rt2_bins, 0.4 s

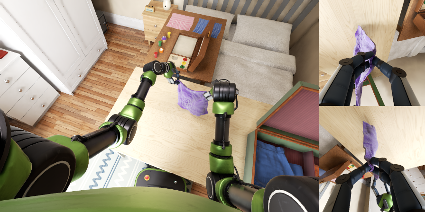R 558 -184 349, 29 21 -93, -76 64 -10, 0, tips 0 -9 146, 12 5 148, -12 5 146. L 688 -20 265, 7 -49 -87, 90 -35 27, 0, tips 0 6 146, 12 -4 146, -12 -4 147. Base. Head 8 62. Camera 98 9 1029, 46 7 -88, 14 -99 0

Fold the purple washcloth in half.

0 137 123 105 109 132 135 255 128 128 128 128 128 128 128 128 128 138 132 141 158 125 111 255 128 128 128 128 128 128 128 128 128 128 128 128 128 128
